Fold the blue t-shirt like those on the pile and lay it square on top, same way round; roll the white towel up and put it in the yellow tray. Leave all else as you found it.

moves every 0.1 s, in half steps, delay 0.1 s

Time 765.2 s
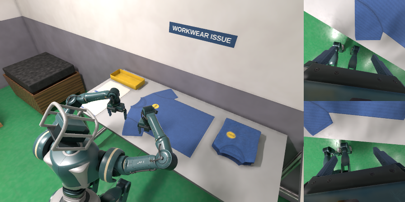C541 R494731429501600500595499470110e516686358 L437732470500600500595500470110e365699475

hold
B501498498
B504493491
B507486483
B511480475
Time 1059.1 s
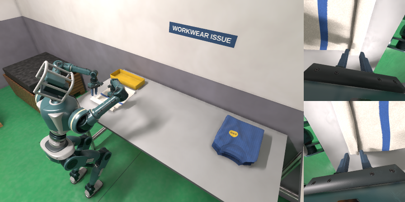C541 R409767545488598482556522580032e444692488 L358768577487598482443478421032e292694589

R490506485522500485500 L488504486524500484500
R490504485524500484505 L488504483524500484504
R490504485524500481500 L488504483524500484500
R490504485522502483500e490466479 L490504485524500484497
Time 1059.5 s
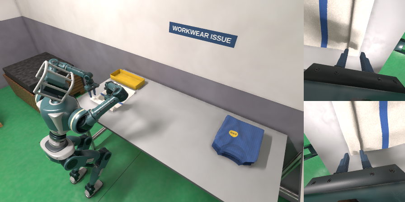C541 R407768542500600500558500582037e445687482 L356769574500600500442500419036e285690587

R490504485522502483497 L490504485522500483500
R491502486521500484500 L490502485519500485500
R494502492514500491500 L493500490511500491500
hold
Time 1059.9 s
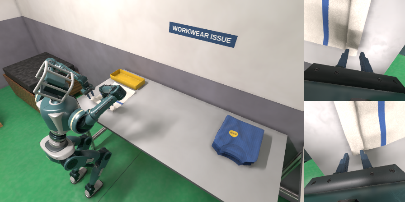C541 R405768539510599513557483580034e443682479 L354769571510599514443517420033e282687585

R500500500500500500500 L500502500500500500500
hold
hold
hold
R504514504504500496503 L503514503506500497500
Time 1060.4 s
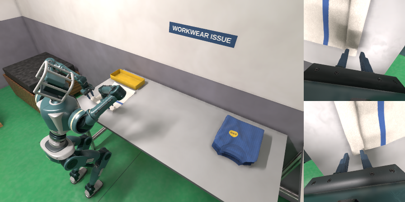C541 R405768539510598514557483580034e443681478 L354769571510598514443517420033e281687585

R506528508510500493500 L504526504510500493500e513500501
R504528507507500496497 L503528503
R501522501 L500522500
R500520500 L500520500
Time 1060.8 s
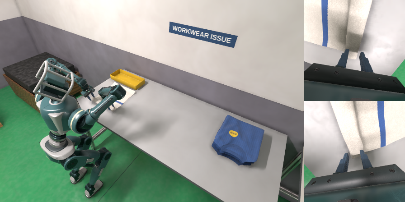C541 R406773540513597519557477579034e442682481 L354774572513597518444523421033e283688586

R500520500 L500520500e504520510
R500520500 L500520500e503526511
R500518500e504516507 L499518501e502524510
R500512500500500500503e506512503 L500510500e500514506
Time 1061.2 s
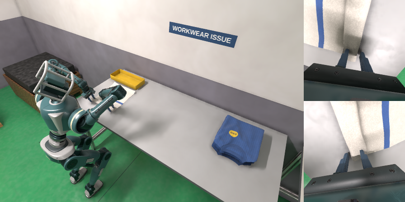C541 R406778540513597518557478579034e443685483 L354779572513597518444522421033e284693588

Re503504500
R501500499500500500497
L499502501500500500493
hold
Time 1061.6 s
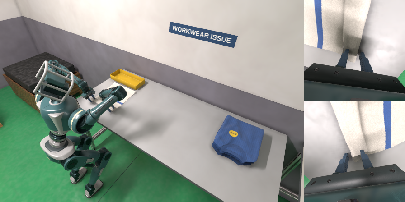C541 R406779540513597519557477579034e443686483 L354779572513597518444523421033e284693588

R500500500500500500497 L500500500
hold
R500500500500500500497
hold
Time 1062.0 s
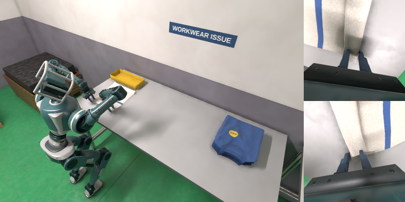C541 R406779540513597519557477579028e443686483 L354779572514597518444523421026e284693588

R500500500500500500497 L500502500500500500492
hold
R500502500500500500497
hold
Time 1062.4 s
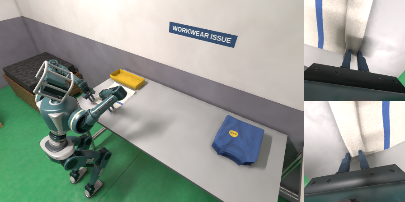C541 R406778540513597519556477579023e443685483 L354779572514597519444523421019e284693588

R499500499499500499497
hold
R500500500500500500500
R500502500500500500497 L500500500500500500493
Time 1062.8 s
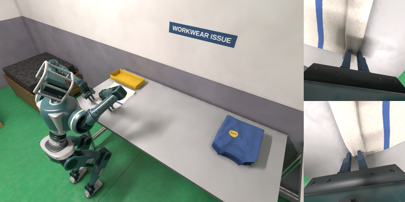C541 R406778540514597519556477579020e443685483 L354779572514597519444523421019e284693588

R500502500
R500500500500500500497
L500502500
R500500500500500500497
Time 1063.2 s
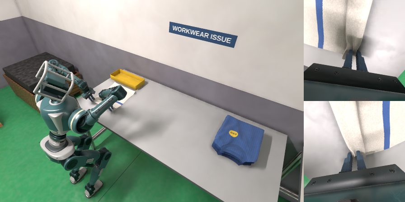C541 R406778540514597519556477579014e443685483 L354779572514597519444523421013e284693588

hold
R501502501500500500497 L500502500500500500495
hold
R500502500500500500497
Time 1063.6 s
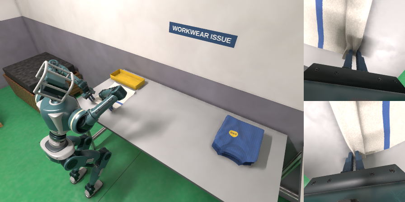C541 R406778540514597519556477579008e443685483 L354779572514597519444523421009e284693588

R500500500
R500500500500500500504
R500500500500500500497
R500502500500500500497
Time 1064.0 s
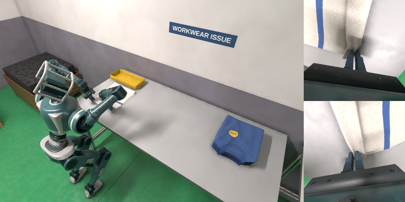C541 R406778540513597519556477579008e443685483 L354779572514597519444523421007e284693588

hold
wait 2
R501500501
R501500501500500500507
hold
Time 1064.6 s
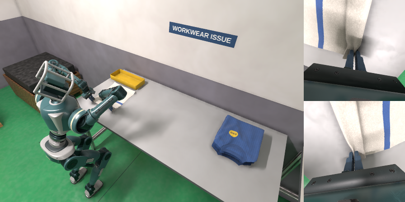C541 R406779540513597519556477579005e443685483 L354779572514597519444523421007e284693588

hold
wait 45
R494498489 L491500492
R487496479 L484498482
R484496476 L483496478
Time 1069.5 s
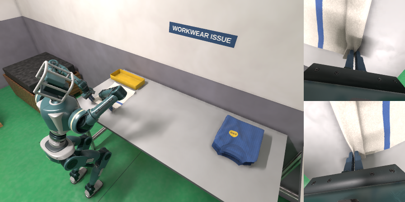C541 R405778539513597519556477579005e443685482 L353779570514597519444523421007e283693588

R485496478499500501500 L483496478499500501500
R487494479496500502500 L484496479497500503500
R487492479494500503500 L485494481496500504500
R485492481494500503500 L487492482496500504500
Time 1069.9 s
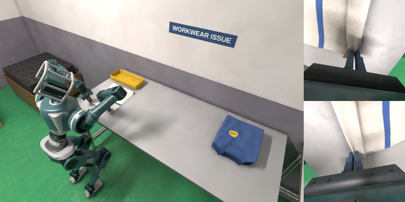C541 R402777534513598518557478579005e443684481 L350778566513598518443522421007e282692588

R488492483494500503500 L488492483496500504500
R496490493492500506500 L494490492492500506500
R503486503489500509500 L502486504487500507500
R504486507487500510500 L506484508487500510500
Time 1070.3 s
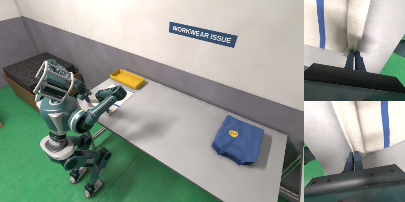C541 R400775531510599514557483580005e443684480 L347776563510599514443517420007e281692587

R506486508486500509500e504504498 L507484510487500510500
R509486511482500513500e504510504 L507488513482500513500
R509486514475500518500e509522511 L509490517476500516500
R510488515474500519500e507526518 L512490517475500518500
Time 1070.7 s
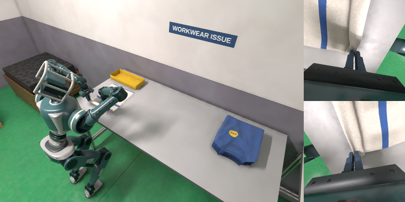C541 R402771534500600500558500581005e445687480 L349772565500600500442500418006e282693588

R512490514474500519500e503522520 L512488517475500518500
R510492515479500516500e502522521 L512492517479500516500
R509496514482500513500e500522520 L510496515482500513500
R510498513483500512500 L509498514483500512500
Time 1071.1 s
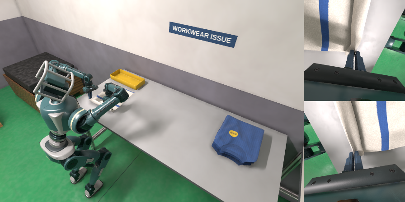C541 R404770537488598484557520580005e446691484 L352770569489598484443480420006e287695589

R509498514483500512500 L510498515485500510500
R510496515485500510500 L510498515486500512500
R512498514485500510500 L509500514486500512500e531508502
R510502513483500512500 L509502514483500512500e531510502
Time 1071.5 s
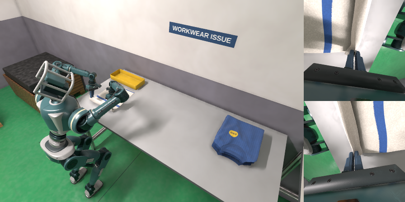C541 R406769540480594472555534576005e445695489 L354770572480594472446466423006e292698590

R510506513483500512500 L509506514483500512500
R510506513483500512500 L509508514483500512500
R509506511482500513500 L509508514483500512500
R507506513482500513500 L509508514483500512495
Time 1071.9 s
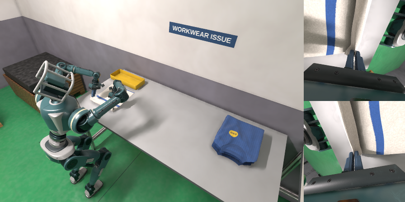C541 R408770542472588461551548571005e444701494 L356771575472587460449451429006e299701591

R509508514483498512500 L509508514483500512500
R510512513483498512500 L509512514485500513500
R510518513483500512500 L509518514483500515500
R510520513483500512500 L509520514482500513500
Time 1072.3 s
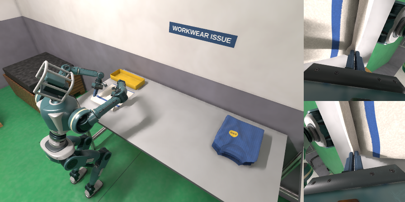C541 R410772545464578449545562564005e441708501 L358773578465579450454439436004e307708591

R510518513485500510500 L507518513485500510500
R506510508490500507500 L504512507490500507500
R501504501
hold
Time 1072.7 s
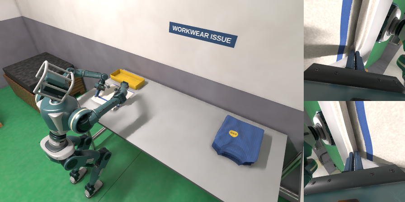C541 R412775548458570442540572557005e437717507 L360776580459570441460428443004e314715590

hold
hold
hold
R500496497500500500515e499490501 L499498499500500500515
R498494496500500500516 L497494497500500500517
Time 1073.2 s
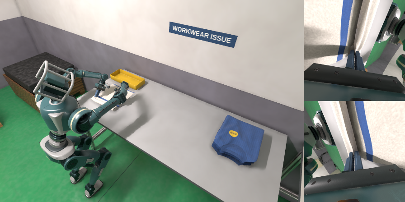C541 R411775548458570442540572557005e437717507 L360776580459570441460428443004e314715590

R499492499501500499500 L499490499501500499500e497488500
R500490503503500497504 L501490501504500498509e499484499
R502488504508500494500 L503488503507500496500e493480499
R503486506513500493503 L503486506511502491503
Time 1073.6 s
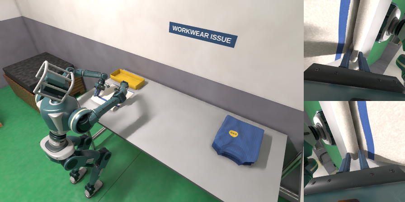C541 R411773547460571443541570558024e437713506 L360774580460571443459430442024e313712590

R504484507513500493500 L504484507513500490500
R504486507513500490503 L504484507514500491504
R503490503518500487500 L503488503518500487500
R500492497521500484503 L500490500522500483503
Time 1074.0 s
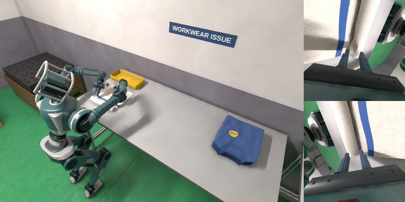C541 R412770549465580451546561565030e439707502 L361771581465580451454439435031e308706591

R498492496525500482500 L498492496524500484500
R497492497525500482504e513458466 L498492496524500484503
R497492497524500484500e509458467 L498490496524500484500
R497492497522500483503 L499490499524500481503
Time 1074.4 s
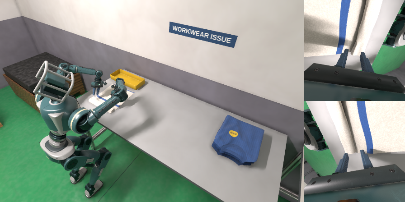C541 R412768548476591466552541574037e443698495 L360769581476591466447459426037e300700590

R498492496524500481500 L499490499524500481500e463468492
R498492496525502482500 L498490496524500484500
R497496492525502482500 L494496492525500485500
R493502487525500480500 L491502489525500482500
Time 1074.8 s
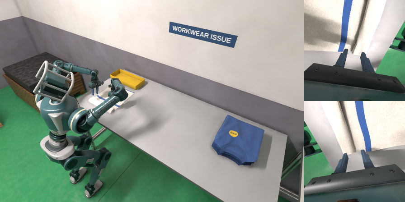C541 R411767547488598484557519580040e444691487 L360767580488598484443480420040e292694589

R490506485525500480500 L488504486526500481500
R490504485526500481500e497468472 L488504483526500481500
R491504486525500482500e491466475 L491504483526500481500
R490504487525500482500e490468479 L490502485525500482500
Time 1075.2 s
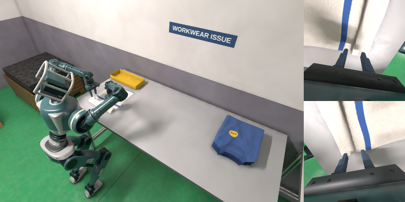C541 R410767545501600502558498581040e444686482 L358768577501600502442502418040e286691588

R491502486526500481500 L490502485525500482500
R491500486525500482500 L490502485522500483500
R494500492515500490500 L493502490514500488500
R499502499504500496500
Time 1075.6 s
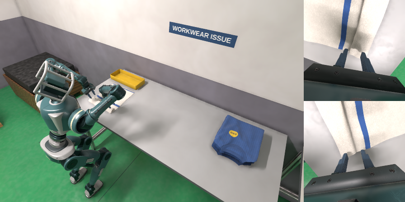C541 R407768541514597521556475579040e442680478 L355769574514597520444525421040e281688586

hold
hold
R491508489497500503497 L493508487494500506497e506496500
R485516478494500503500 L484518476487500510494e507500501
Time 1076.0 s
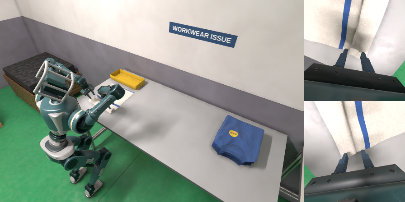C541 R407768541516596523556472578040e441679478 L355769574516596523445528422040e280688585

R482518475493500504497 L480520472483500512500e504506504
R483518478493500504497 L481520474485500510500
R488520486497500503500 L488520483492500506500
R497520494 L496522493
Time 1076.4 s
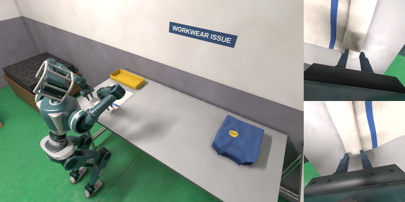C541 R404772536513597518556477579034e441680479 L351773568509599513443515419034e282688586

R500520500 L499520499
R500520500 L500520500
R500520500 L500520500
R501518499 L500518500
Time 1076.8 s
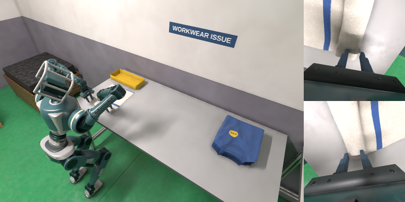C541 R403776536513597518556478579034e442682481 L351777567508599511443514419034e283691587

R501510501e506512503 L500510500
L500504500
R500500500
R500500500500500500497 L500500500500500500493
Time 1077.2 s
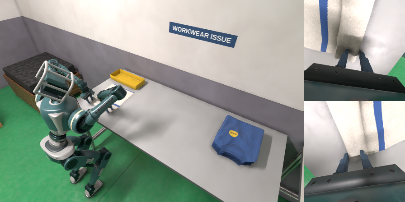C541 R403779536513598518556478579034e443684482 L351780567508599512443514419034e284692588

hold
R500500500500500500497
hold
R500500500500500500497
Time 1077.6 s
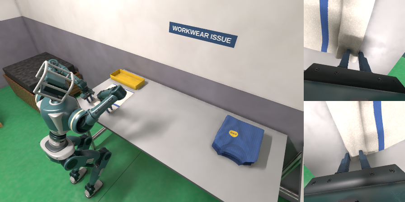C541 R403779536513597518556478579028e443684482 L351780567508599512443514419027e284692588

hold
R500500500500500500497 L500500500499500501492
hold
R500500500500500500497
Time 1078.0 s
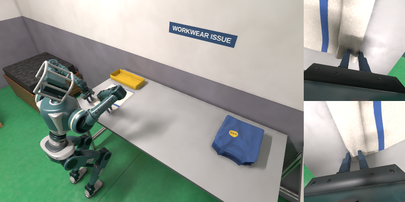C541 R403778536513597518556478579023e443684482 L351780567508599511443514419019e284692588

hold
R500502500500500500497 L500502500500500500493
hold
R500500500500500500497
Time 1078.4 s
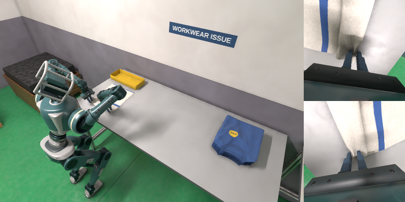C541 R403778536513597518556478579017e443684482 L351780567508599511443513419012e284692588

hold
R501500501500500500497
hold
L501500501500500500504
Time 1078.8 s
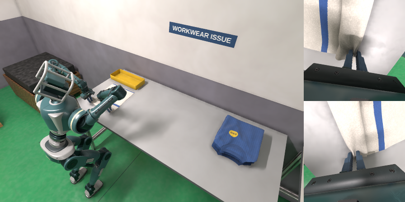C541 R403778536513597518556478579012e443684482 L351780567508599511443513419012e284692588

R501502499500500500497 L500500500500500500496
L500500500
R500500500500500500497
hold
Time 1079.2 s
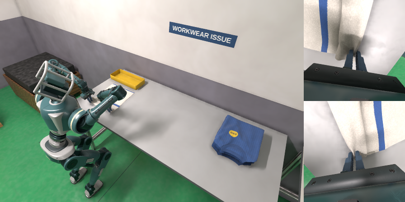C541 R403779536513597519556478579009e443684482 L351780567508599511443513419007e284692588

R500500500499500499503
R500500500499500499497 L500500500500500500495
R500500500500500500497
hold
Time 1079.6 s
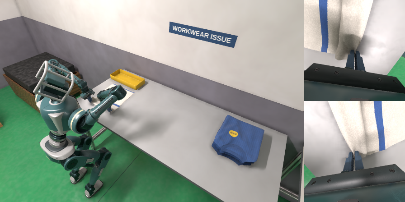C541 R403778536513597518556478580005e442684482 L351780567508599511443514419004e284692588

hold
hold
hold
R500502500500500500507
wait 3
R496498493499500501500 L494500494501500499500
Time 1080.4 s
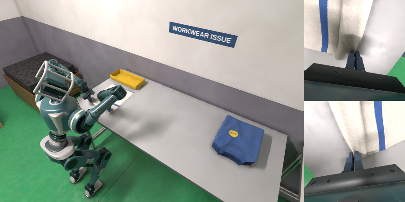C541 R403779536513597518556478580005e443684482 L351780567508599511443514419004e284692588

R491498486494500503500 L490498487503500497500
R490498485493500504500 L488496483504500496500
R490498485 L490494485e497488494
R490496485496500504500 L488494486
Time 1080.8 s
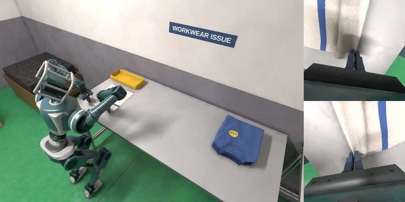C541 R401778533511598515557481580005e443684482 L349779565510599514443517420004e283691588

R488492486496500504500 L488494486497500503500
R490492487494500503500 L490492487
R493492490494500503500 L493492490496500504500
R498490496493500504500 L497490497494500506500
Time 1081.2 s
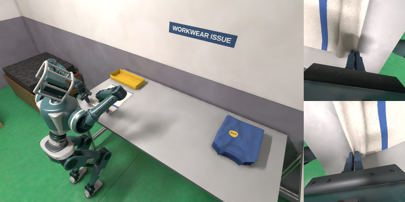C541 R399777530508599512557485581005e443684481 L346777562509599512443515419004e282690587

R504488504492500506500 L504488507492500506500
R506488508490500507500 L507488510490500507500
R504490510490502507500 L507490510490500507500
R504492510487500510500 L507490510487500507500
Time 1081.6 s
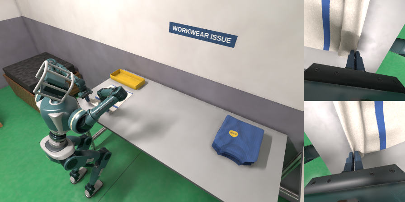C541 R400774531504600506558493581005e444685480 L347775563504600506442507419004e281690587

R506492511485500510500 L507492513485500510500
R507492513483500512500 L509494514483500512500
R509492511483500512500 L509494514483500512500
R509492511483500512500 L507492513483500512500
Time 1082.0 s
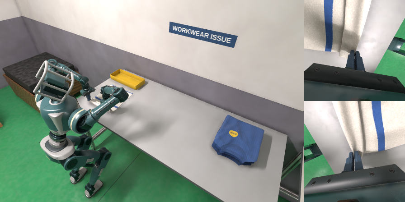C541 R401772534496600494558507581005e446688481 L349773566497600495442494419004e283691588

R507494513483500512500e499512516 L507494513483500512500
R507496513483500512500 L510496515483500512500
R509496514485500513500 L512498517483500512500
R510498515485500513500 L512498517485500513500
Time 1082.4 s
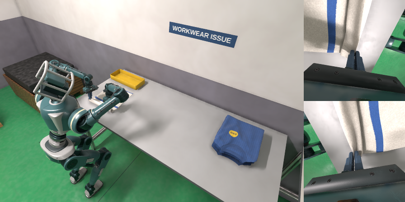C541 R403771536487598482557522580005e446691484 L351772569488598482443479420004e286694589

R510498515483500512500 L509498517485500513500e528508502
R510498515485500510500 L509498517483500512500e528508502
R510498515485500510500 L510500518483500512500
R510500515483500512500 L512502517483500512500
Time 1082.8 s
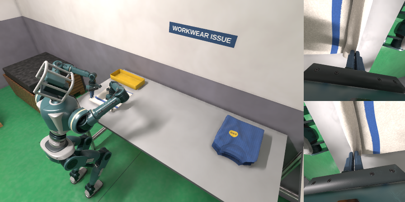C541 R406770540478593469554538576005e445697490 L354771573478593469446462425004e294697590

R510504515482500513500 L510506515483500512500
R509506514483500512500 L510506515483500512500
R509506514483500512500 L510506515483500512500
R510504515483500512500 L510506515483500512500
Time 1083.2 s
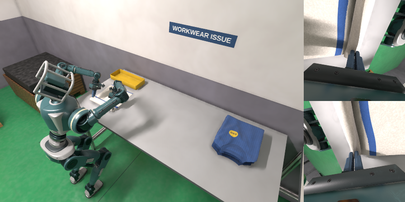C541 R408772543470585458550552570005e443704496 L356772576470586458450448430004e301703591

R510506515483500512500e482528533 L509506517482500513500
R509510514482500513500e480530533 L507510515483500515500
R509514514482500513500e478534532 L510514515485500513500
R512516514483500512500 L510516515483500512500
